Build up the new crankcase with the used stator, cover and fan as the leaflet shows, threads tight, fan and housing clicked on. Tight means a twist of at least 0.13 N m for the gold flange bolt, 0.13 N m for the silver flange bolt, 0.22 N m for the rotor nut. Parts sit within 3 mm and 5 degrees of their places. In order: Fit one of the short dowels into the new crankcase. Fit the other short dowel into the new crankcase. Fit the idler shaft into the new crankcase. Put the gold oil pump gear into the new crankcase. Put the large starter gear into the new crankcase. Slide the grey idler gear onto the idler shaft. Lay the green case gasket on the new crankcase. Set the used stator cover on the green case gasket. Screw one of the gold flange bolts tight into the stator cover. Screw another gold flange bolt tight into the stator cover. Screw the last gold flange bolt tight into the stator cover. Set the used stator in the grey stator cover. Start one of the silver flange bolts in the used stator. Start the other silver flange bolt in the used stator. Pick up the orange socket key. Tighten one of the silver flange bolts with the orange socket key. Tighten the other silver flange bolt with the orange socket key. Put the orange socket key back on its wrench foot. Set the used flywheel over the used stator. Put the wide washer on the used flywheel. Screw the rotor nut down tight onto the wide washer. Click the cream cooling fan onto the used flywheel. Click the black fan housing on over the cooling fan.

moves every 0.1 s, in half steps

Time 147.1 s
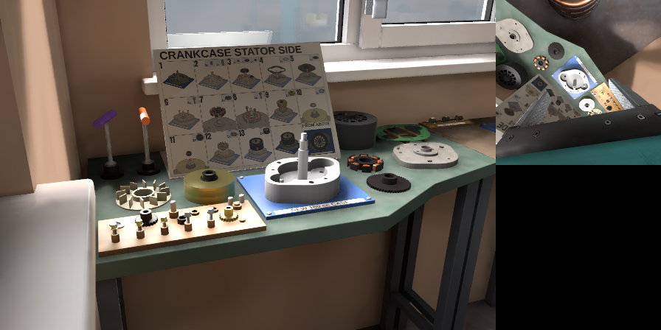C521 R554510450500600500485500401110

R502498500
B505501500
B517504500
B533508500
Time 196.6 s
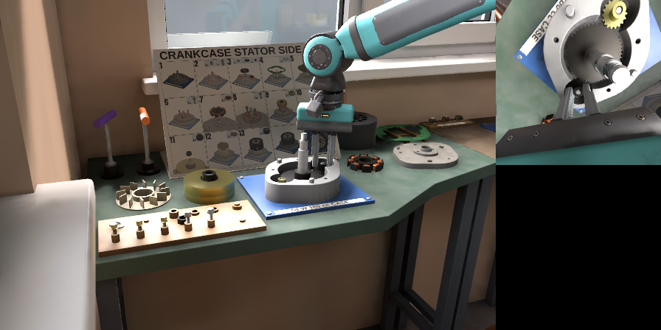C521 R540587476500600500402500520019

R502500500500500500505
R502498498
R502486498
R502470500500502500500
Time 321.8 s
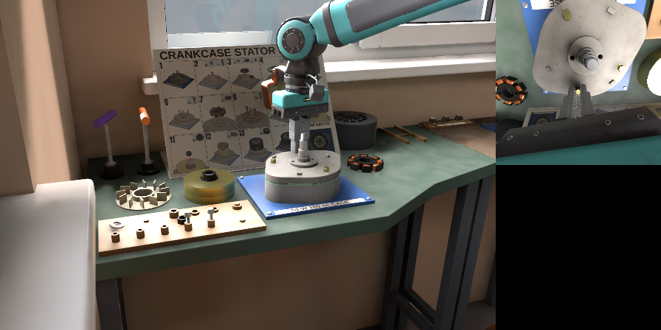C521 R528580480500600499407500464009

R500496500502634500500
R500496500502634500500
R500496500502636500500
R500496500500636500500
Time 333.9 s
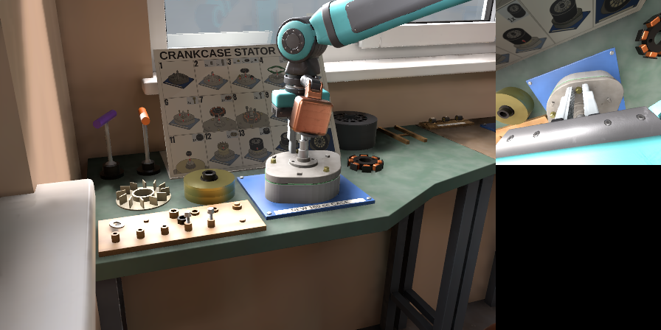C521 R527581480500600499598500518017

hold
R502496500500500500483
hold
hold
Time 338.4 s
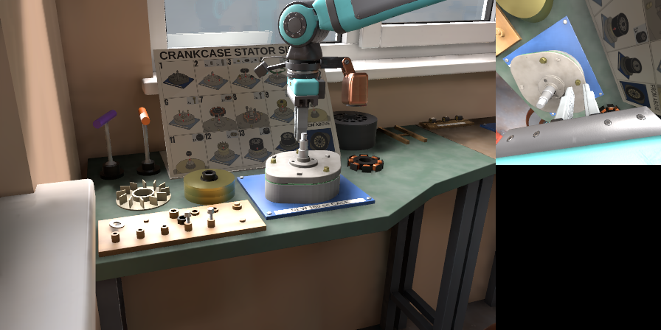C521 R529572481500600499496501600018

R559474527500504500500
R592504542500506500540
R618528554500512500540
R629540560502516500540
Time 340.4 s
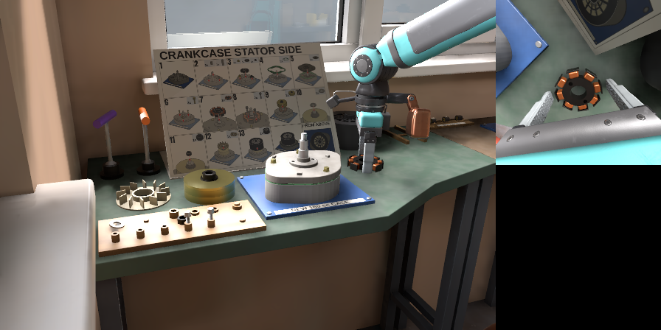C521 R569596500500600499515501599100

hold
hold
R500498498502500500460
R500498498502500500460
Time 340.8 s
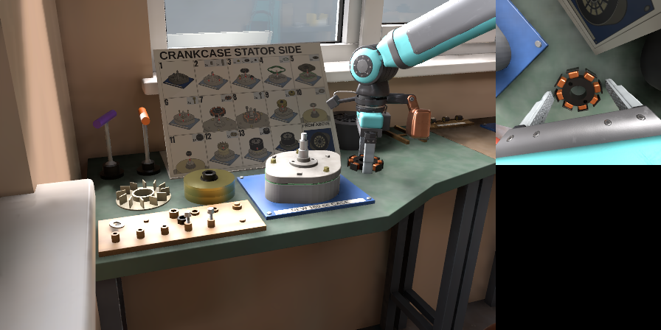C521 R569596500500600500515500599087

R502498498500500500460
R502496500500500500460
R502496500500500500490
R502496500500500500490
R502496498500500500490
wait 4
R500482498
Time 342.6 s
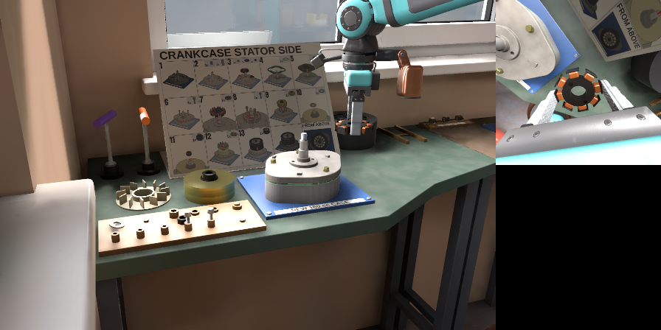C521 R556569490501600500513500599081

R392448406498496500500
R392458404498496500500
R394466406
R410482421500496502500
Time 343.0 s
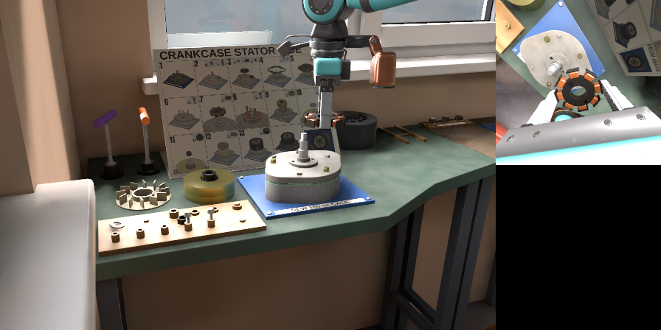C521 R537562473501600500511500599081

R434496440
R462504466
hold
hold
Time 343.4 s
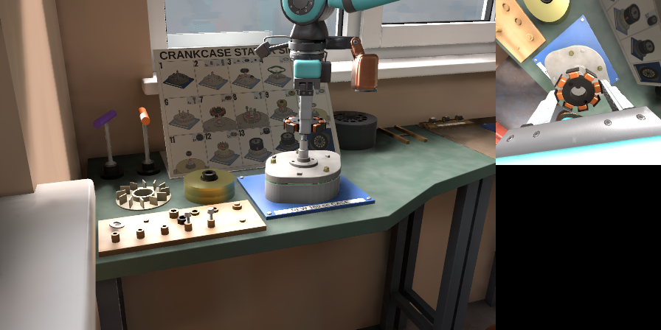C521 R528562465500600500509500600081

hold
hold
hold
R502514498
R502532498
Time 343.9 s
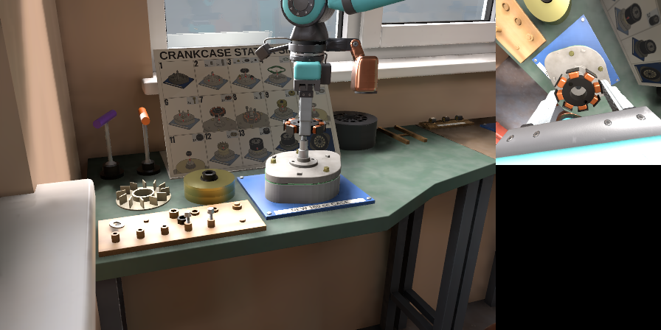C521 R528564465500600500509500600081

R500552500
R500558500
R502556500
R502546498
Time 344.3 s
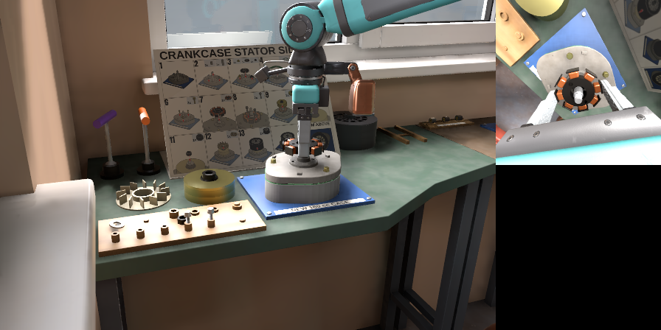C521 R528574466500600500509500600081

R502532498
R502520498
R502508498
hold
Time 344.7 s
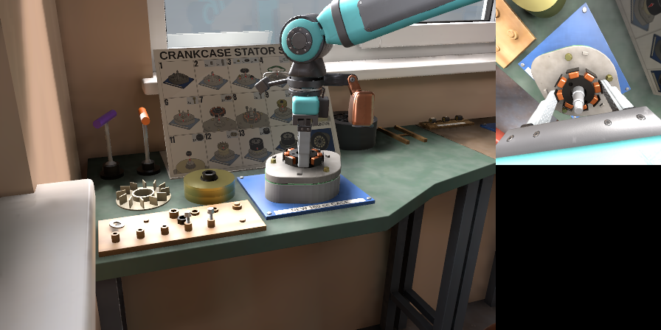C521 R528579465500600500509500600081

hold
R502500498500500500512
hold
hold
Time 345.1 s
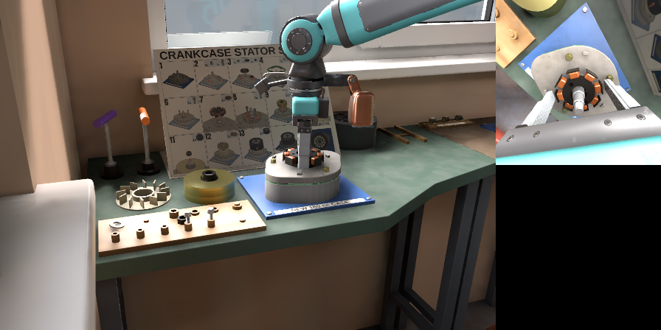C521 R528579465500600500509500600093

R502498500
R502494500
R502470500
R502442498
R500418490500494500500
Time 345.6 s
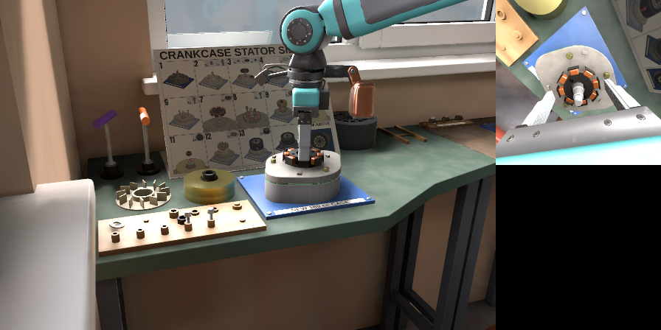C521 R528573465500600500509500600093

R500414476500488500500
R499428441500476500500
R496444412500468500460
R477462392500462500460
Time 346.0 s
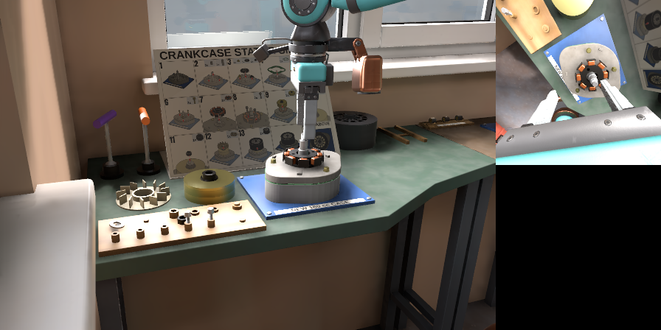C521 R527561454501600500494500600070

R452474392500460500460
R418486402498458500463
R393492412498456500500
R376496423498454500500
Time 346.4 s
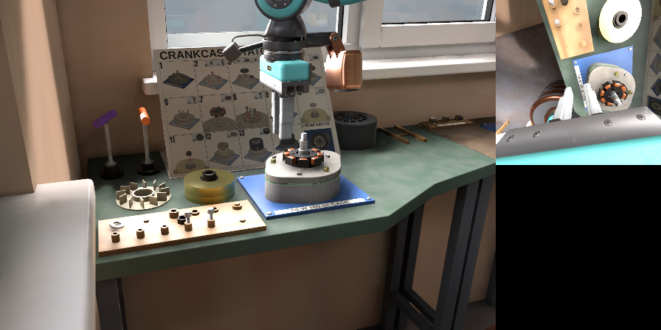C521 R512558437501600500468500595022

R372504431498454500500
R379520440498456502500
R391540449498458502500
R413566459500460502500
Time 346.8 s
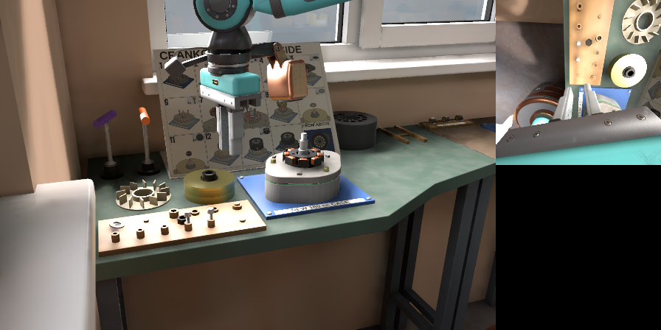C521 R491563427501600500444500583022

R434584470500460502500
R460592480500466502500
R480582491498472502500
R495554497498482500500
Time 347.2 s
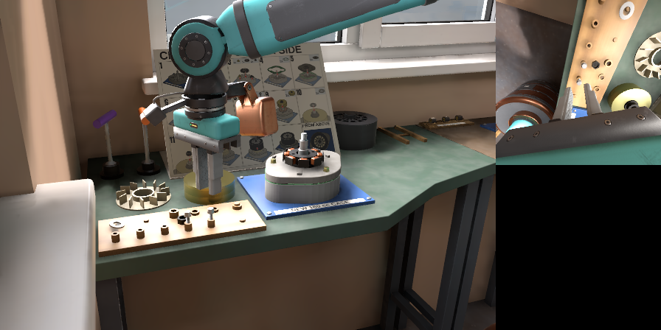C521 R484579423500600500428500569022

hold
hold
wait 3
R500498502
hold
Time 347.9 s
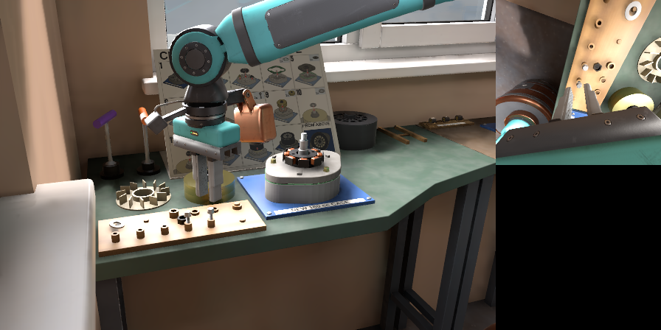C521 R484580423501600500426501568022

hold
hold
R504514499
R504530501
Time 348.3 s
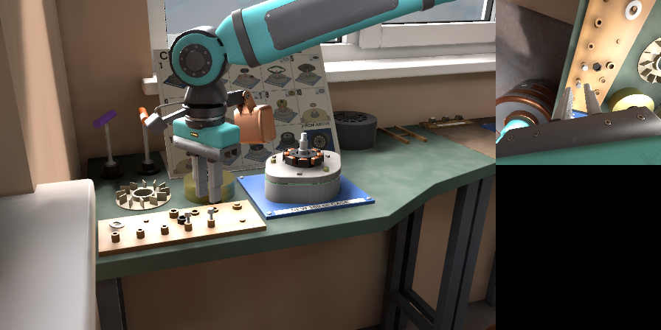C521 R484582424501600500426501568022

R502536502
R502530500
R502516500
hold
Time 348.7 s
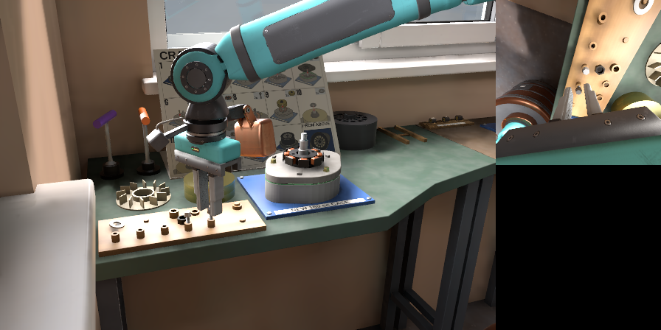C521 R484587424501600499426501568022

hold
R502496500500500502478
hold
hold
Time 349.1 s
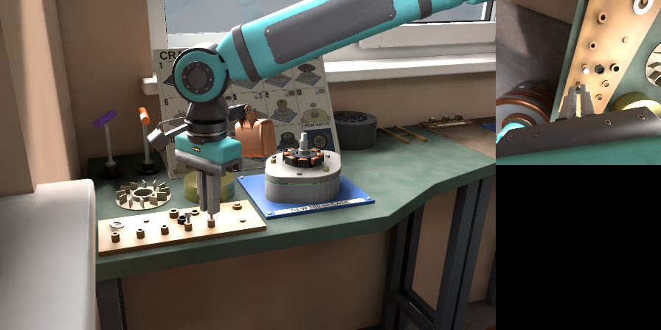C521 R484587424500600500426500568009

hold
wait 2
R502480500
R502460502
R509446509500506500500
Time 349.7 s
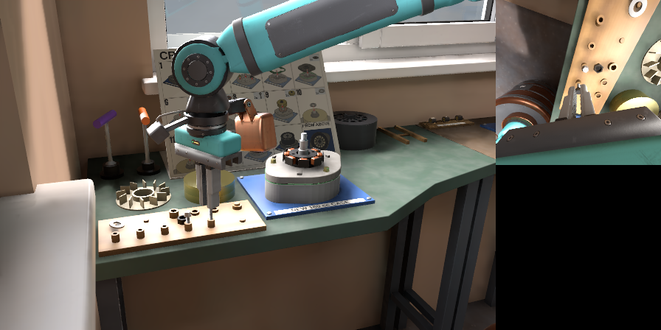C521 R484583424500600500426500568009

R524444521500514500500
R546446545500526500500
R570446570500534500500
R587450587500540500500
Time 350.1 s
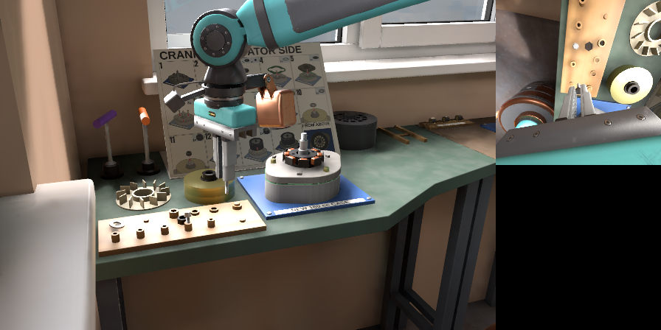C521 R492574433499600499439500579009

R594458594502542500500
R594462596502544498500
R597464598502544498500
R594468596500542500500
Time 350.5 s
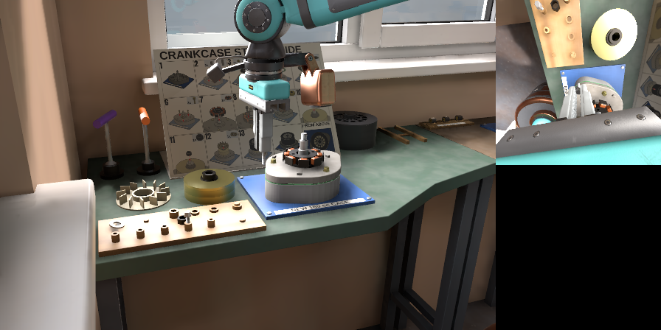C521 R509567450500600500462500592009

R592474593500540500500
R575488575502534500500
R555500556502526498500
R531506529502516498500
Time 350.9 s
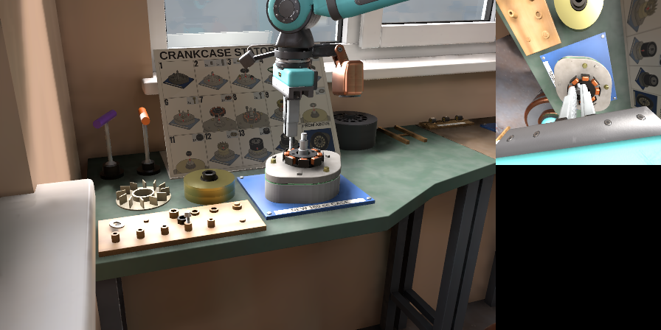C521 R522565463500600500481500598009

R514504512
hold
hold
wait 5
R502508498
